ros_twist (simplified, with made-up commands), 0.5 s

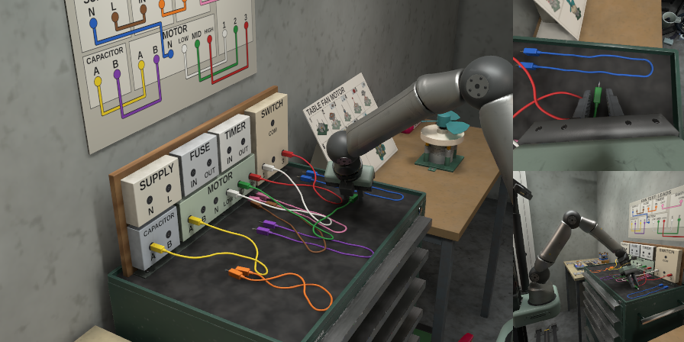R 559 -247 980, 11 -56 -82, -98 -20 1, 28. Camera -6 1069 1732, 49 -76 -43, -85 -53 -3

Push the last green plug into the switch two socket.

twist: {linear: {x: 0.000, y: 0.000, z: -0.005}, angular: {x: 0.00, y: 0.00, z: 0.00}}
gripper: {position: 0.000}
